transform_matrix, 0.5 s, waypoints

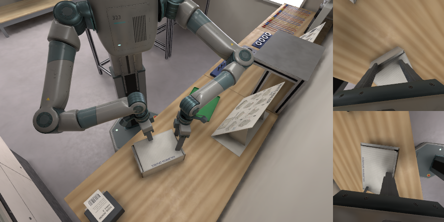R 503 -57 129, 13 14 -98, -99 1 -13, 0. L 559 71 98, 7 -18 -98, 93 -35 13, 79. Base. Camera 943 -199 954, -54 28 -79, 40 91 4
right matrix: 0.011 -0.991 0.134 0.503 -0.990 0.008 0.140 -0.057 -0.140 -0.135 -0.981 0.129; gripper: 0.000
left matrix: 0.370 0.927 0.068 0.559 0.919 -0.354 -0.175 0.071 -0.138 0.127 -0.982 0.098; gripper: 0.079
base: 0.000 0.000 0.000

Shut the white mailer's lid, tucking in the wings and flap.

right matrix: 0.011 -0.990 0.138 0.505 -0.990 0.008 0.140 -0.058 -0.140 -0.139 -0.980 0.089
left matrix: 0.365 0.929 0.060 0.558 0.920 -0.350 -0.177 0.108 -0.143 0.120 -0.982 0.161
